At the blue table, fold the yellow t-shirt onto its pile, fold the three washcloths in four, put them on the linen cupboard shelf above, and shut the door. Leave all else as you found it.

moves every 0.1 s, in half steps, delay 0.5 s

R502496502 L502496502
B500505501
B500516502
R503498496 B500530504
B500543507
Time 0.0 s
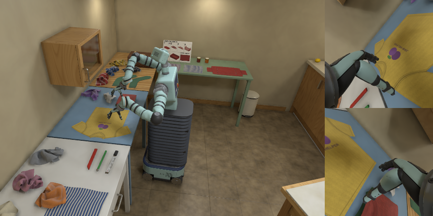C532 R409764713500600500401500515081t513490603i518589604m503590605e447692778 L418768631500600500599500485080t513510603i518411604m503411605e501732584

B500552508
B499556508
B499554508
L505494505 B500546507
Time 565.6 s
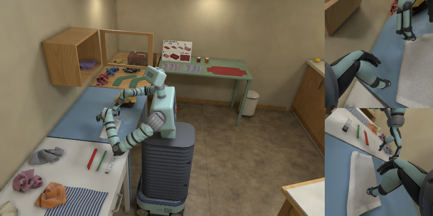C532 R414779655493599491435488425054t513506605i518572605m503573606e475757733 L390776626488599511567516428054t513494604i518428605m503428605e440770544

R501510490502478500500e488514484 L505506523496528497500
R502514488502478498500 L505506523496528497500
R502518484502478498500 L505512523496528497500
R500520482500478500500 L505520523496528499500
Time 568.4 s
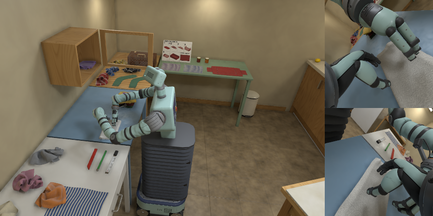C532 R414792646500600496489496401054t513506605i518572605m503573606e464761722 L393791644500600504497504400054t513494604i518428605m503428605e433762562

R501514496500498500500 L504514501500502500500
R500514498 L502514500500502500500
R500512498500498502500 L502512500500502500500
R501510496 L502508500
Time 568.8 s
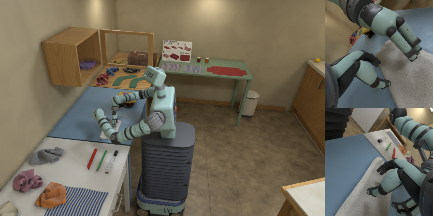C532 R414795646500600497490497401054t513506605i518572605m503573606e465762721 L393795644500600504496504400054t513494604i518428605m503428605e434763563

R501506496500498500500 L502506500
hold
hold
hold
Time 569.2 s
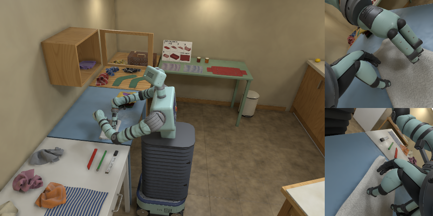C532 R414799645500600497492497400054t513506605i518572605m503573606e465764720 L393799645500600503494503400054t513494604i518428605m503428605e435764565

hold
R502500498 L502498498
L502500498
R502500498
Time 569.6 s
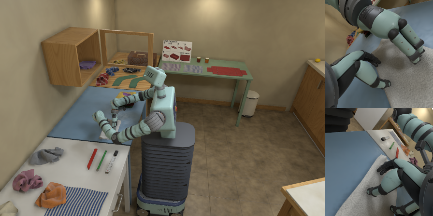C532 R414801645500600497493497400054t513506605i518572605m503573606e465765719 L393800646501600503494503400054t513494604i518428605m503428605e435765565

hold
R502500498 L502498498
R500502498 L502500498
R500502498 Lt500500501
R502502500m501500499 L502500498
R502504500
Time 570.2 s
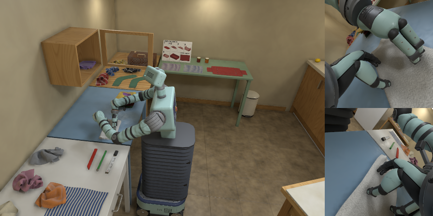C532 R414801645500600497493497400054t513506605i518572605m503573606e465765719 L393801645500600503494503400054t512494604i518428605m503428605e435765565

Ri500501500 Lt501500500
hold
Lm500499500
Rm500500501
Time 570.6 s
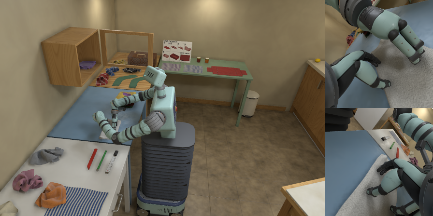C532 R414802645500600497493497400054t513506605i518572605m503572606e465765719 L393801645500600503494503400054t512494604i517427605m503428605e435765565

hold
Rt500505500i500494500m500495500 Lt501496500i500506500m500505500
Rm500495500 L502500498
Rm500495500 Lm500505500
Rt500505500i500495500m500495500 Lt500496500i500505500m500505500
Rt500505500i500495500m500495500 L500500500t500496500i500505500m500505500
Rt500505500i500495500m500495500 Lt500496500i500505500m500505500
Rt500505500i500495500m500495500 Lt500496500i500505500m500505500
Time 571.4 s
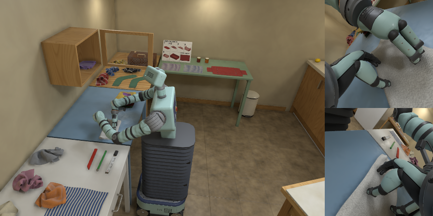C532 R414802645500600497493497400053t513506604i518572605m504572605e465765719 L393801645500600503494503400052t512493605i517428605m503428605e435765566

Rt500505500i500495500m500495500 L502502498t500495500i500505500m500505500
Rt500505500i500495500m500495500 Li500505500m500505500
R502502498t500505500i500495500m500495500 L500500498t500495500i500505500m500505500
Rt500505500i500495500m500495500 L500500498t501495500i500505500m500505500
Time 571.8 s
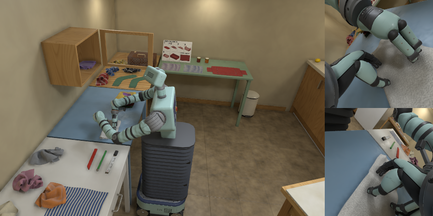C532 R414802645500600497493497400045t513508604i518565605m504566605e465765719 L393801646500600503494503400043t512491605i517435605m503434605e435765566

Rt501505500i500495500m500495500 Lt500494500i500505500m500505500
Rt501506500i500495500m500495500 Lt500494500i500505500m500505500
Ri500495500m500495500 Lt500494500i500505500m500505500
Rt500506500i500495500m500495500 Lt500493500i500506500m500505500
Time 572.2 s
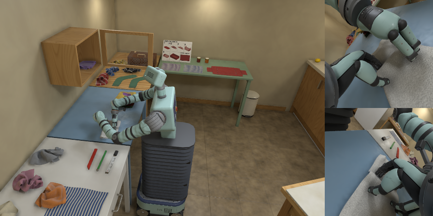C532 R414802645500600497493497400037t512511604i518560605m504561605e465765719 L393801646500600503494503400035t512488605i517440605m503440605e435765566

Rt500506500i500494500m500495500 Lt500493500i500506500m500505500
Rt500506500i500494500m500495500 Lt500492500i500507500m500506500
Rt501506500i500494500m500494500 Lt500492499i500508499m500506499
Rt501507500i500493500m500494500 Lt500491499i500509499m500506499
